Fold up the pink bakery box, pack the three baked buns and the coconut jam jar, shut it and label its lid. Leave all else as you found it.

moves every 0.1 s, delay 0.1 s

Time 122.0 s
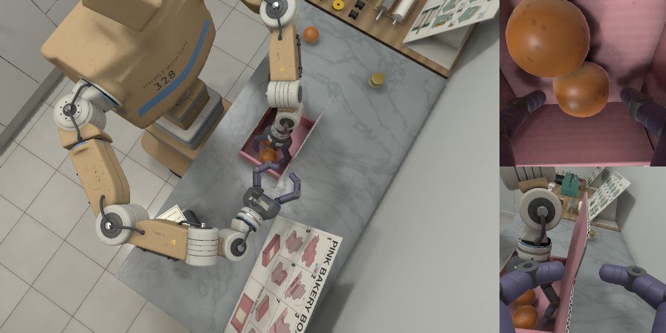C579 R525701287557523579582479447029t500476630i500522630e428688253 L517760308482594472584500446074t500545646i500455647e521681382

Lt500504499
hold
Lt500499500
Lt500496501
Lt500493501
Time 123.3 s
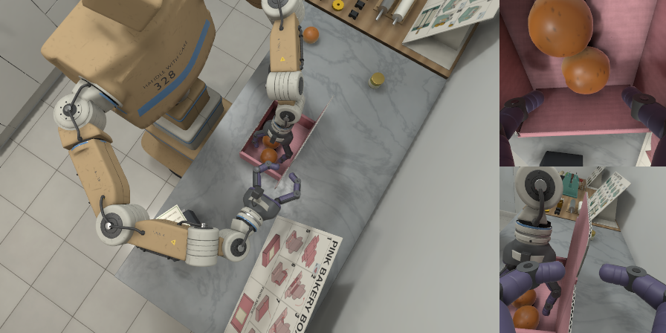C579 R525701287557523579582479447029t500476630i500522630e428688253 L517749310482594472584500446076t500546646i500454646e522674385

L510475547500504501500
L515483557501505501500
L519492564501505501500
L521496569501505501500
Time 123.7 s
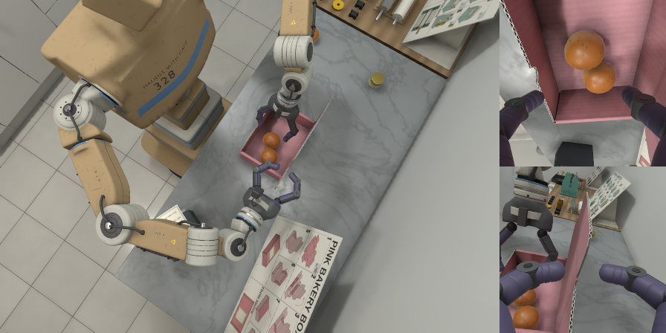C579 R525701287557523579582479447029t500476630i500522630e428688253 L521738327481594472582499443076t500546646i500454646e532666403

L522499571501506501500
L522499571501506500500e511499561
L522499571501506500500e505499560
L521498571501506501500e500501557
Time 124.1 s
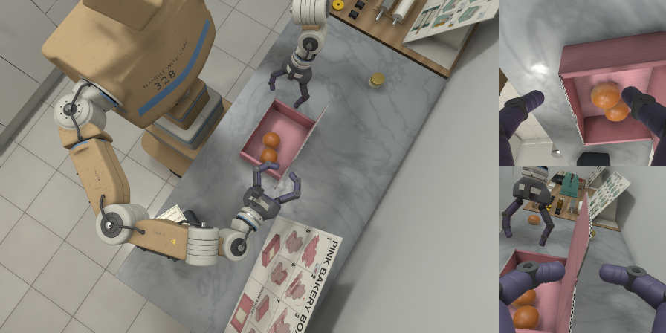C579 R525701287557523579582479447029t500476630i500522630e428688253 L531737355479594473577499437076t500546646i500454646e540665429

L521499569501506501500e496504553
L522499570501506501500e490499549
L522501568501506500500e488500543
L521503564501505500500e488501535
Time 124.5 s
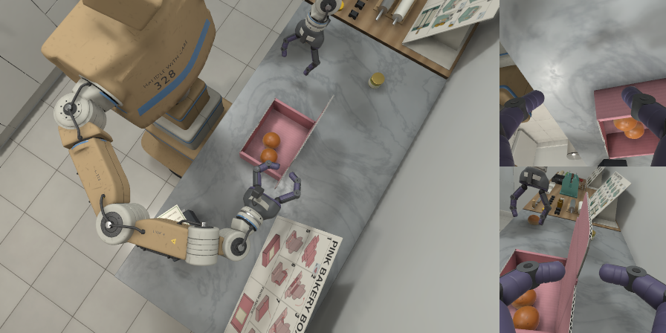C579 R525701287557524579582479447029t500476630i500522630e428688253 L540737384477594475572499431076t500547646i500454646e538666454

L520509557502504500500e490502526
L521513552501503500500e492503519
L521518546501502500500
L520521540
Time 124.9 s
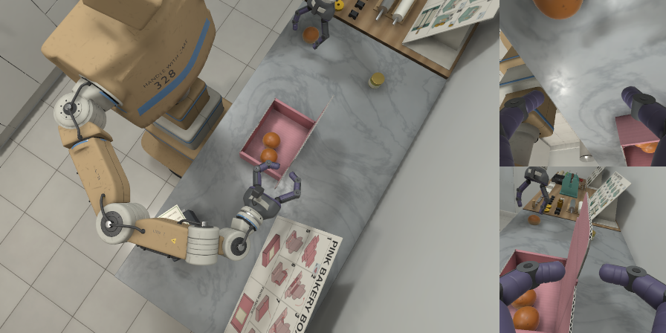C579 R525701287557524579582479447029t500476630i500522630e428688253 L549740408475594476568499427076t500547646i500454646e533667468

L516520531
L511515521
L505508511
hold
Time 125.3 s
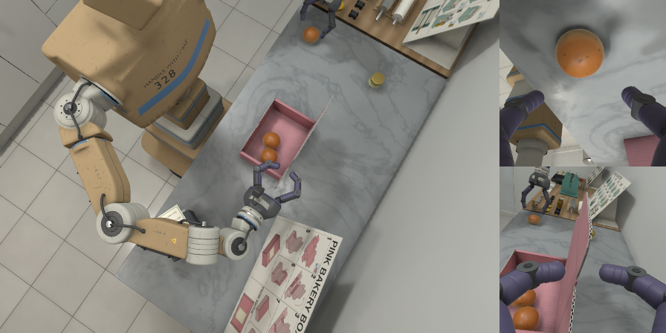C579 R525701287557524579582479447029t500476630i500522630e428688253 L556748421474594476567500426076t500547646i500454646e533671472

hold
hold
L499498500
L499499500
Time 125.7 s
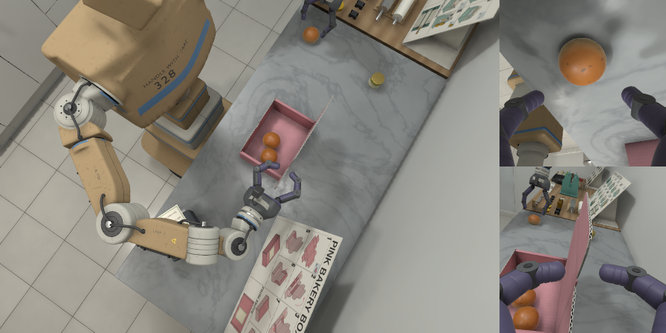C579 R525701287557524579582479447029t500476630i500522630e428688253 L557749422475594477567500426076t500547646i500454646e533672472

L499505501
L500513501
L500519501
L499521501
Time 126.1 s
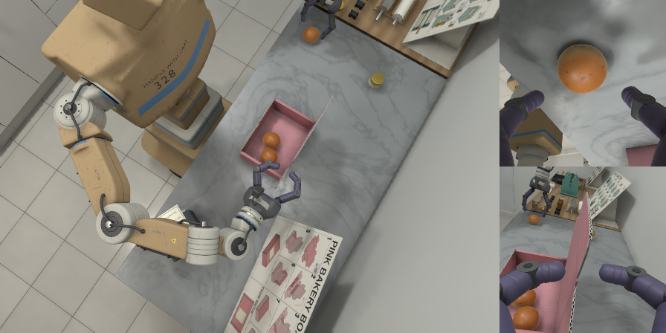C579 R525701287557524579582479447029t500476630i500522630e428688253 L557753422475594477567500426076t500547646i500454646e533673472

L499518501
L498511500
L498505500
hold
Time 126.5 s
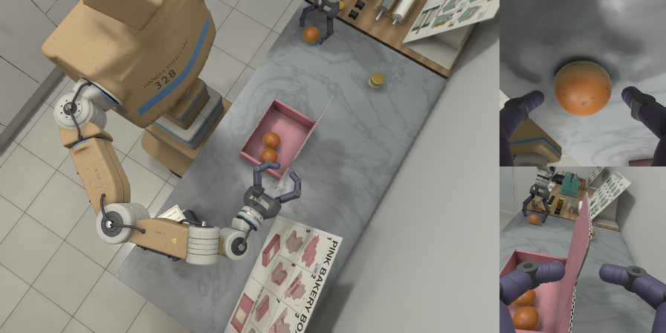C579 R525701287557524579582479447029t500476630i500522630e428688253 L557760422475594477567500426076t500547646i500454646e534676471

hold
L499498500
Lt500490500i500508500
Lt500482500i500518500
hold
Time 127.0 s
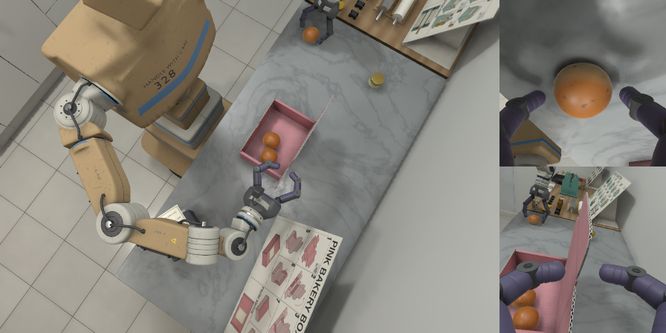C579 R525701287557524579582479447029t500476630i500522630e428688253 L558760422475594477567500426067t500541646i500458646e534676472

hold
hold
hold
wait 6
L498498498
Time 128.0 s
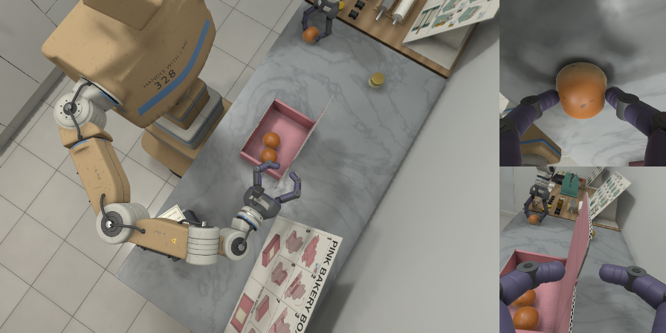C579 R525701287557524579582479447029t500476630i500522630e428688253 L557760422475594477567500426044t500530646i500470647e534676472

hold
hold
hold
L498492499
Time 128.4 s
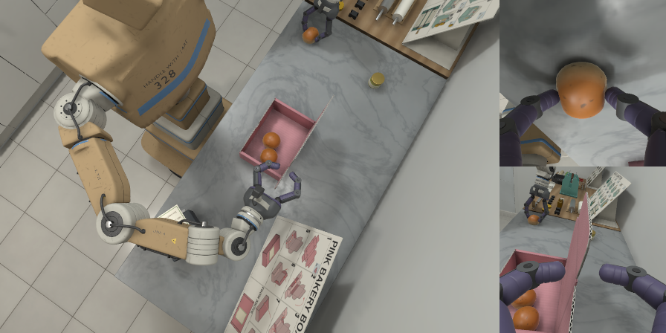C579 R525701287557524579582479447029t500476630i500522630e428688253 L557760422475594477567500426043t500530646i500470647e534676471

L498484498
L496475493
L494469486
L492466476
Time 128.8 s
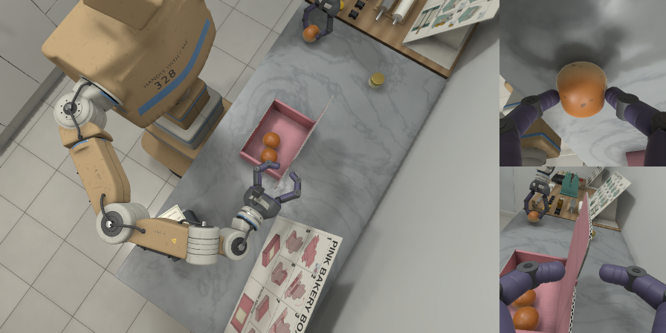C579 R525701287557524579582479447029t500476630i500522630e428688253 L557753420475594477567499426043t500530646i500470647e534674471

L489466468
L486470461
L485474455500499500500
L484480451500498501500
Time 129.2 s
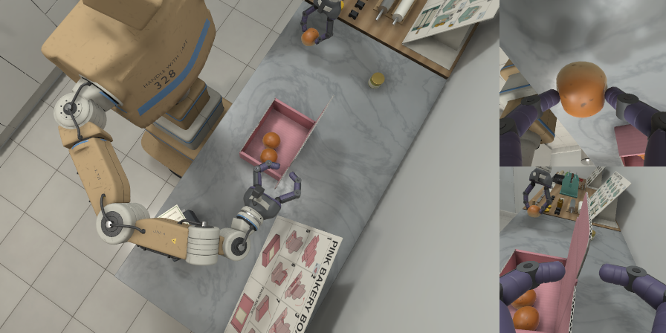C579 R525701287557524579582479447029t500476630i500522630e428688253 L552741406476594477568500426043t500530646i500470647e535668466

L483485451500496501500
L483490449499495500500e506490466
L483494448499494500500
L483497447499494500500
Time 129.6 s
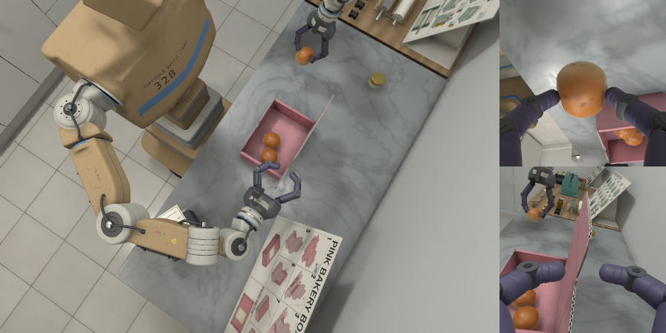C579 R525701287557524579582479447029t500476630i500522630e428688253 L546736385477594477572500430043t500530646i500470647e538663453

L483498446499493500500
L483499446499493500500
L483499446499493500500
L483499446499493500500
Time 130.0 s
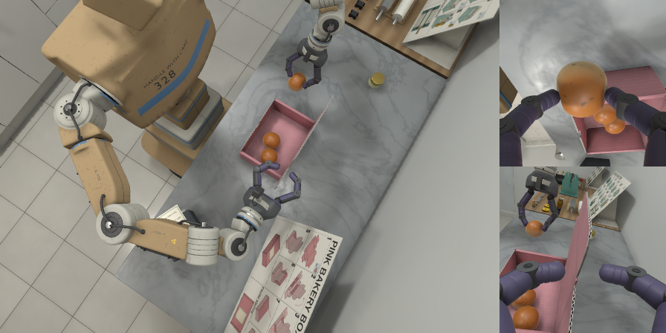C579 R525701287557524579582479447029t500476630i500522630e428688253 L539736362478594475578501437043t500530646i500470647e539662436

L484500449499494499500
L486505454499494499500
L489511460499495499500
L493520471499496500500
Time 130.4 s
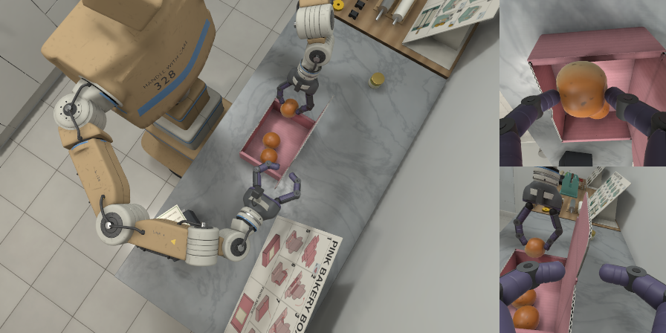C579 R525701287557524579582479447029t500476630i500522630e428688253 L533737341481594473583501444043t500530646i500470647e537663417

L497527481
L500532490
L502534496499499499500
L501530500
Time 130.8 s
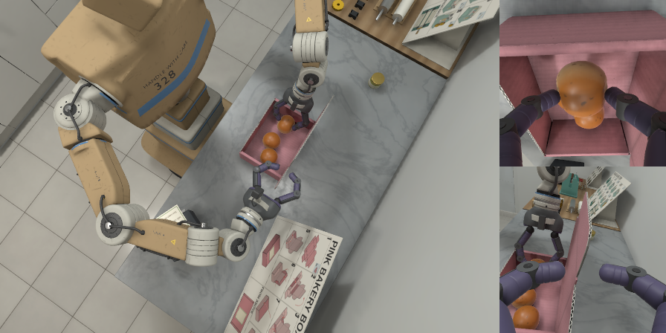C579 R525701287557524579582479447029t500476630i500522630e428688253 L532749333481594472584501446043t500530646i500470647e536670407

L500522502e502511498
L500515502e501508498
L500510502
hold
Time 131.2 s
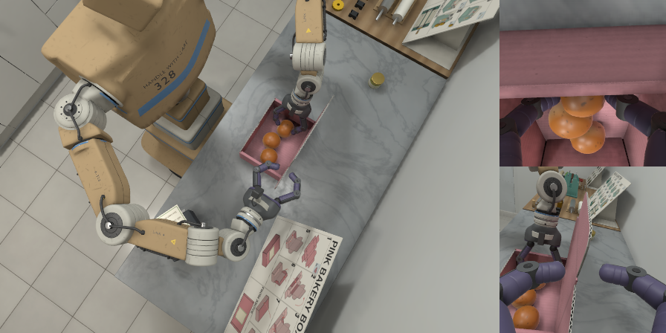C579 R525701287557524579582479447029t500476630i500522630e428688253 L532759333482594472585500447043t500530646i500470647e537676406

hold
L499499501
hold
Lt500510500i500489500
Lt500517500i500484500
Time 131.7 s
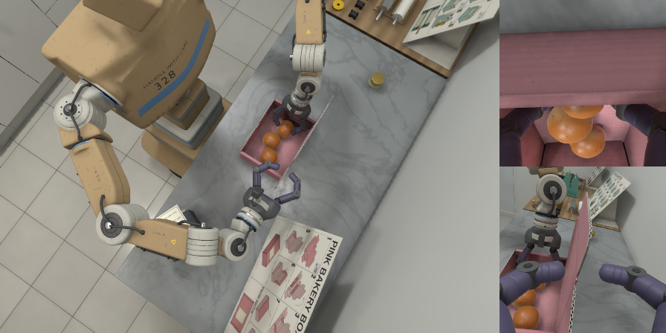C579 R525701287557524579582479447029t500476630i500522630e428688253 L532760333482594472585500447043t500530646i500470647e537677406

hold
hold
hold
hold
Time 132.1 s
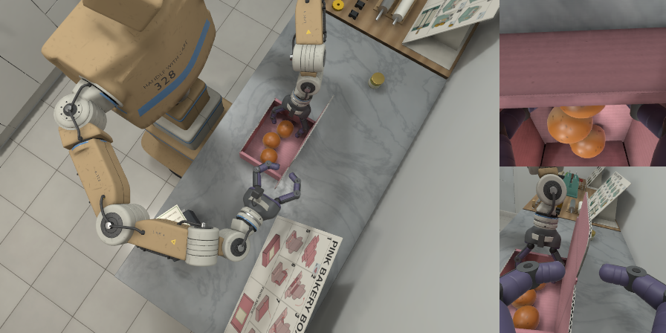C579 R525701287557524579582479447029t500476630i500522630e428688253 L532760333482594472585500447075t500546646i500455647e537677406

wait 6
L500499503
hold
hold
hold
L499492502
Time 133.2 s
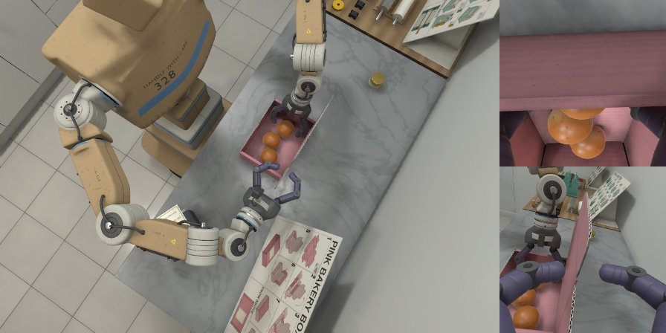C579 R525701287557524579582479447029t500476630i500522630e428688253 L533760333482594472585500447075t500546646i500455647e537677406

L498483502
L497471505
L497463508500502499500
L499461512502506495500
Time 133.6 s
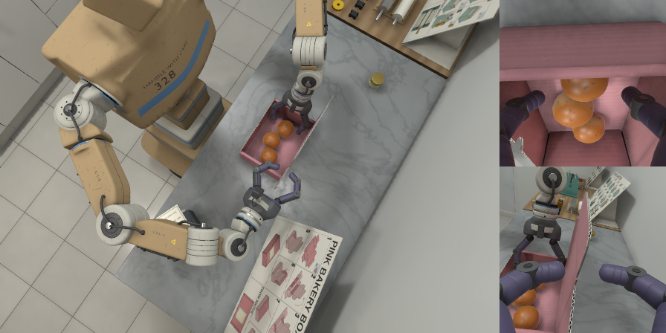C579 R525701287557523579582479447029t500476630i500522630e428688253 L532751334483594471585499447075t500546646i500455647e537673408

L501465517504512491500
L503473521506520484500
L507481525507528478500
L510489527509534473500
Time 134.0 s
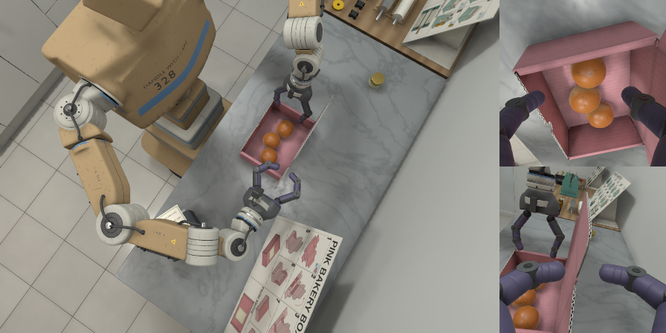C579 R525701287557523579582479447029t500476630i500522630e428688253 L533739341494598479570489430075t500546646i500455647e534661410

L511494529510537470500e482472498
L512496530511538468500
L513497529510538469500
L517498527510535471500
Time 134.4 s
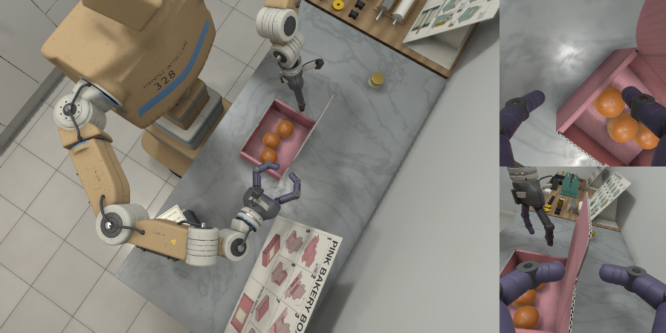C579 R525701287557523579582479447029t500476630i500522630e428688253 L539737353528595487517481403075t500546646i500455647e527649412

L523498525509531474500
L532498520507525479500
L540499515505520484500
L550500509503514489500e521519525
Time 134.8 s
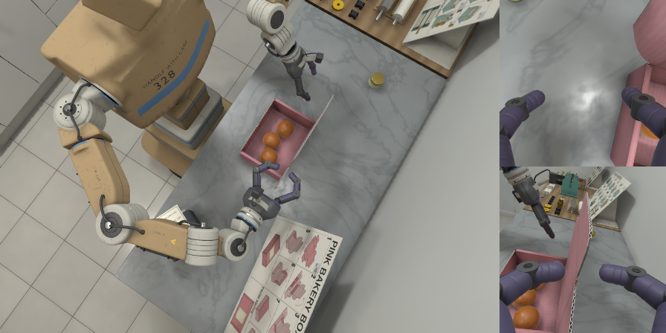C579 R525701287557523579582479447029t500476630i500522630e428688253 L551736362552583480471495405075t500546646i500455647e526646416

L558500505502508493500e523525525
L565500501e524531523
L565501500e519529515
L563503503e515527509
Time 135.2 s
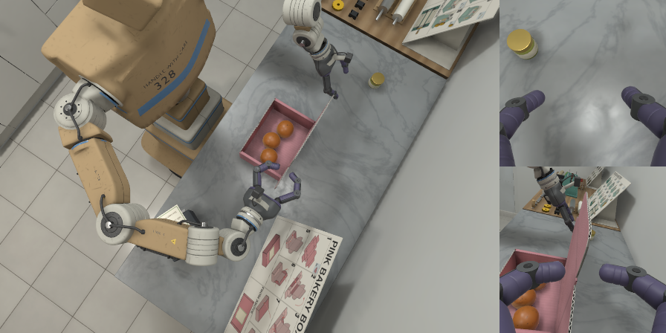C579 R525701287557524579582479447029t500476630i500522630e428688253 L576736362556579476461501408075t500546646i500455647e535655426

L558505506499500499500e513527506
L551509511e511526506
L543513516e510526507
L533517522e509526513
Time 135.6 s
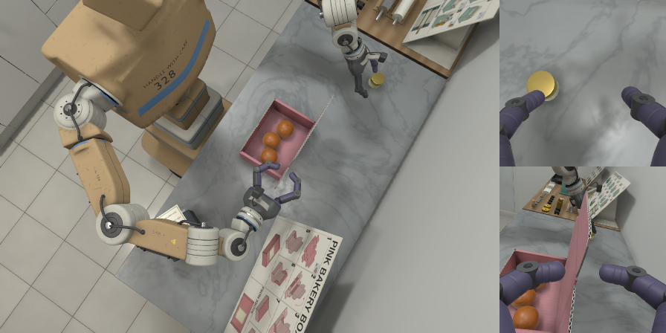C579 R525701287557524579582479447029t500476630i500522630e428688253 L600740366557579477461501408075t500546646i500455647e540665430

L526520526
L518519524
L511513518
L504507510
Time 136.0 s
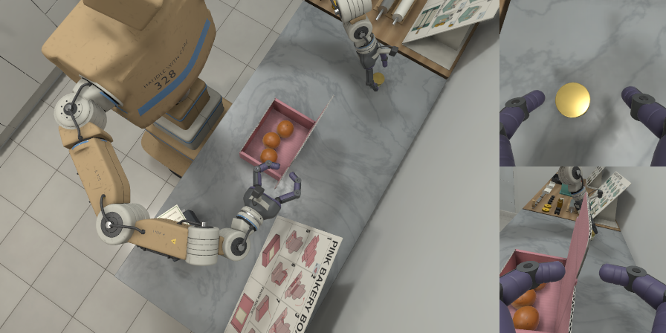C579 R525701287557524579582479447029t500476630i500522630e428688253 L610748375557579476461501408075t500546646i500455647e543673436

L500501503
hold
hold
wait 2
L498498499
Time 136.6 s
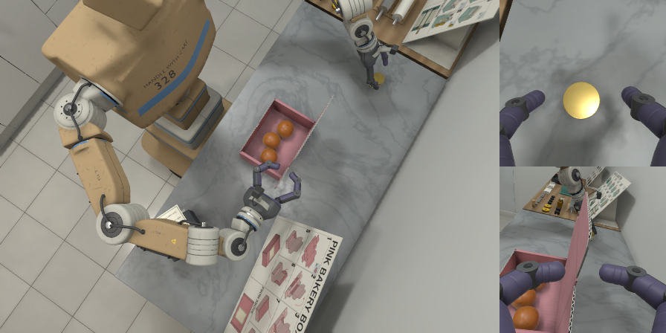C579 R525701287557524579582479447029t500476630i500522630e428688253 L611749376557579476461500408075t500546646i500455647e543675437

hold
hold
hold
L500505502
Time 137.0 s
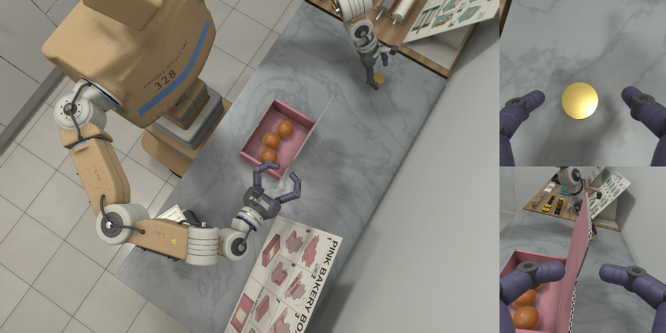C579 R525701287557524579582479447029t500476630i500522630e428688253 L611749376557579476461500408075t500546646i500455647e543675437

L501512503
L501518503
L500519502
L499516501
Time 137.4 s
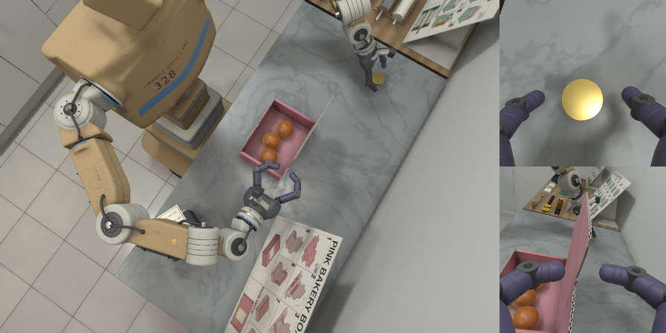C579 R525701287557524579582479447029t500476630i500522630e428688253 L612755377557579476461500408075t500546646i500455647e544677437

L499511501
hold
hold
hold
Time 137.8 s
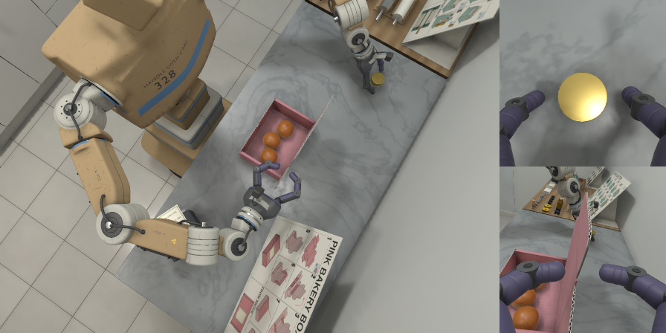C579 R525701287557524579582479447029t500476630i500522630e428688253 L612760377557579476461500408075t500546646i500455647e544681436

Lt500480500i500519500
Lt500477500i500523500
hold
hold
Lt500494499i500507499
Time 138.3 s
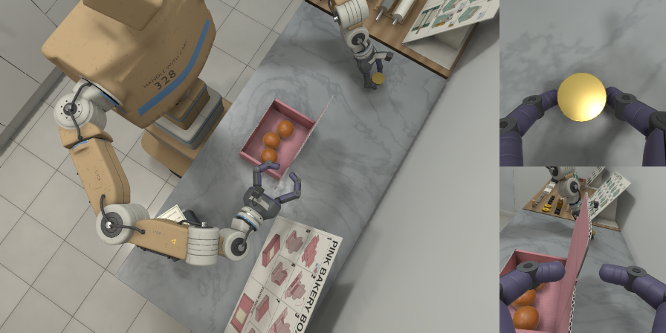C579 R525701287557524579582479447029t500476630i500522630e428688253 L612760377557579476461500408038t500527647i500472647e544681436

Lt500491498i500511498
Lt500489497i500515497
Lt500487496i500518496
Lt500486495i500522494
Lt500485494i500525491
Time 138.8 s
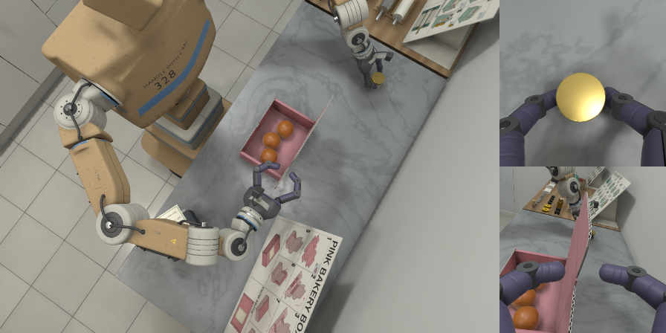C579 R525701287557524579582479447029t500476630i500522630e428688253 L612760377557579476461500408035t500525647i500473648e544681436

hold
hold
L498493500
L497485499
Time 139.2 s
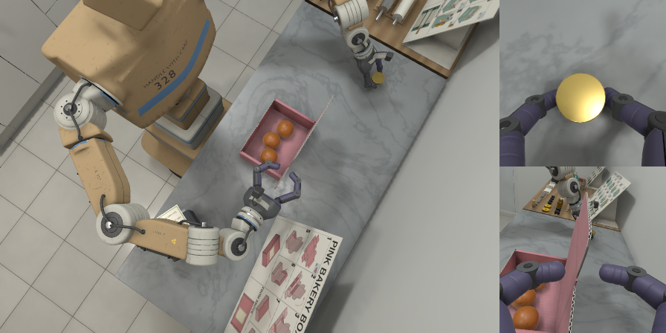C579 R525701287557524579582479447029t500476630i500522630e428688253 L612760377557579476461500408034t500525646i500474647e544681436

L493475496
L488470492
L481467487
L475467483
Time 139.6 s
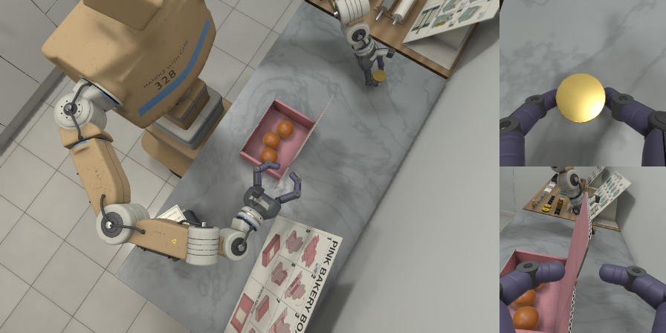C579 R525701287557524579582479447029t500476630i500522630e428688253 L610752375557578476461500408034t500525646i500474647e544676437

L468470481500501500500
L462474481500502500500
L457479484500503500500
L454483488501505501500
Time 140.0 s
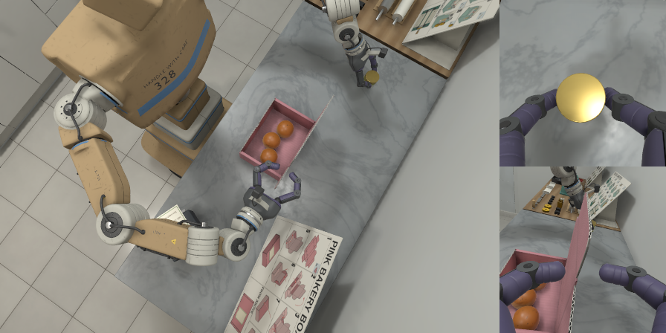C579 R525701287557524579582479447029t500476630i500522630e428688253 L597740367557578474459500409034t500525646i500474647e542668435

L451488492501506501500
L448492496500508501500e495487501
L445495499500509500500e495488502
L444497501500509500500e495489500
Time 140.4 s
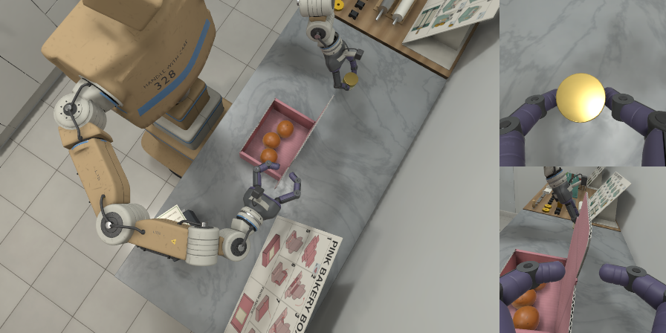C579 R525701287557524579582479447029t500476630i500522630e428688253 L577735364554578470452500413034t500525646i500474647e539662436

L446499498500509501500e495490493
L450498493501509501500
L456499485501507501500
L462499477500505501500
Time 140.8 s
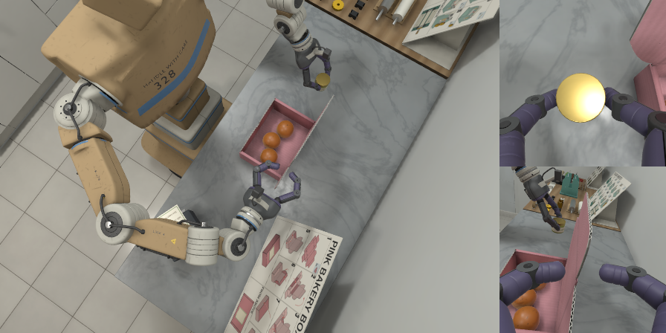C579 R525700287557524579582479447029t500476630i500522630e428688253 L555734362550578463441500420034t500525646i500474647e537657433

L468499468500504501500
L474500461
L479500454
L482500451500501500500
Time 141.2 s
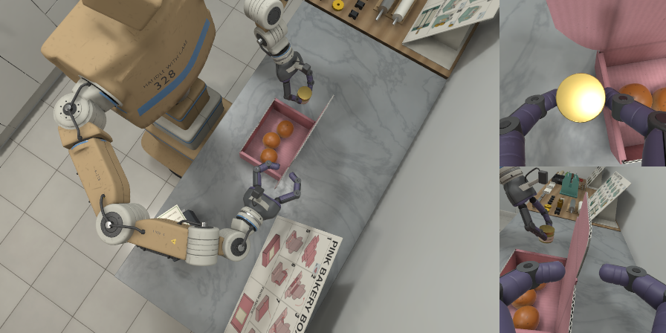C579 R525701287557524579582479447029t500476630i500522630e428688253 L542734349548579461436500423034t500525646i500474647e532654417

L484500450e480505456
L485502452
L488507457
L491512465
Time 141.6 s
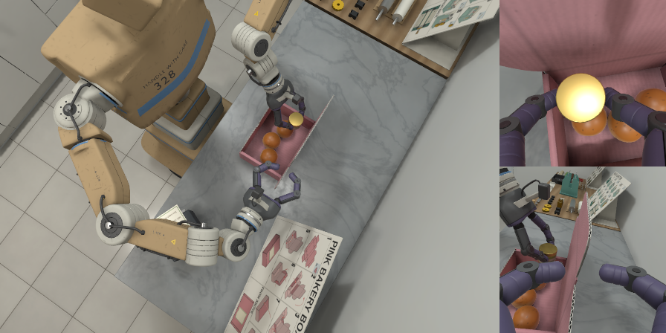C579 R525701287557524579582479447029t500476630i500522630e428688253 L535735328547579461436501423034t500525646i500474647e524656398

L495521475
L499528484
L501533492
L502532498
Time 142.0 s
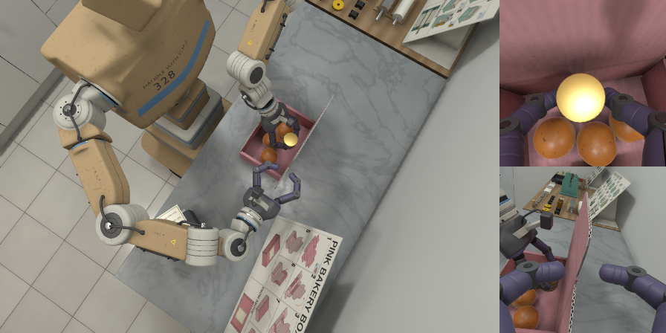C579 R525701287557524579582479447029t500476630i500522630e428688253 L533744316547579461436501423034t500525646i500474647e519664387

L502527501
L501522502
L500514502
L500509502
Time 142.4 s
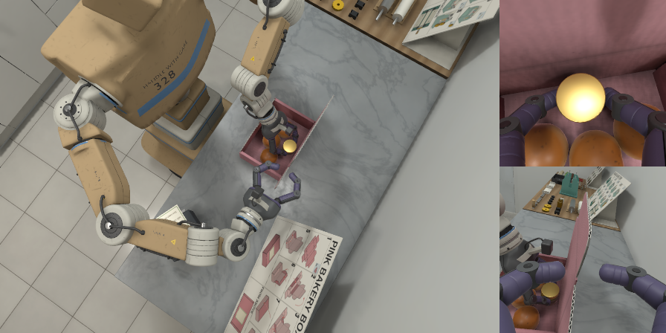C579 R525701287557524579582479447029t500476630i500522630e428688253 L534756315547579461436500423034t500525646i500474647e520672384

L500503502
hold
L499499502
hold
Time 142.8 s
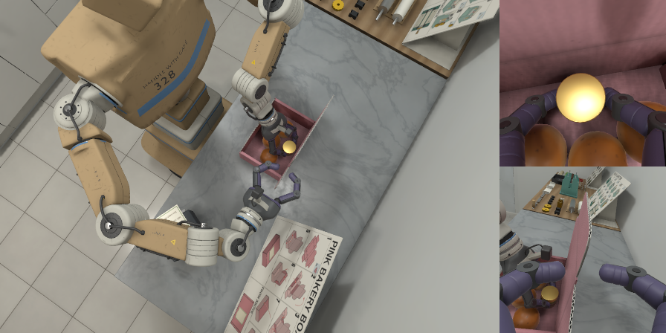C579 R525701287557523579582479447029t500476630i500522630e428688253 L534759315547579461436500423034t500525646i500474647e520674384

hold
hold
L500499502
L501499503
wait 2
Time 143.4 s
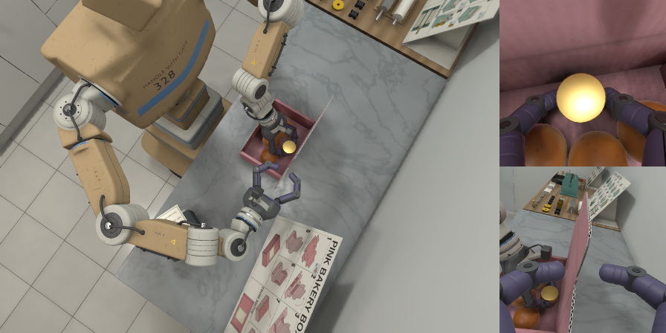C579 R525701287557523579582479447029t500476630i500522630e428688253 L534759315547579460436500424034t500525646i500474647e520674384

hold
Lt500517500i500487500
Lt500521499i500480499
Lt500522499i500472498
